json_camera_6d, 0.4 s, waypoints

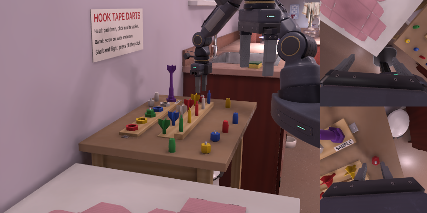R 185 -79 1708, 0 97 25, 63 -20 75, 40. L 208 -89 820, 1 97 26, -18 -25 95, 110. Camera 1266, 0 -97 -26
{"right": {"position": [0.185, -0.079, 1.708], "rotation": [-0.777, -0.157, 0.610, 0.630, -0.201, 0.750], "gripper": 0.040}, "left": {"position": [0.208, -0.089, 0.820], "rotation": [-0.984, 0.052, -0.172, -0.179, -0.252, 0.951], "gripper": 0.110}}

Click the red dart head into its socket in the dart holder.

{"right": {"position": [0.190, -0.073, 1.716], "rotation": [-0.773, -0.158, 0.614, 0.634, -0.201, 0.747], "gripper": 0.040}, "left": {"position": [0.208, -0.089, 0.820], "rotation": [-0.984, 0.052, -0.171, -0.179, -0.252, 0.951], "gripper": 0.110}}
